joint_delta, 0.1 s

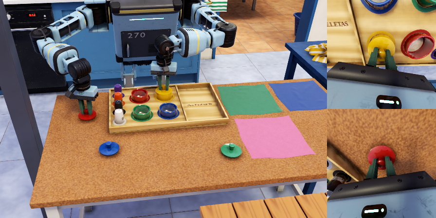R joints 109 49 -86 90 -96 86 -120, 561 -309 28, 0 1 -100, -34 -94 -1, 21. L joints 115 20 -88 99 86 -91 64, 482 41 74, 1 0 -100, -27 -96 0, 21. Torso joints 369. Base. Camera 1755 -146 838, -82 12 -57, 14 99 0

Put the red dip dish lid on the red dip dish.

R500500500500500500500494 L500500500500500500500523
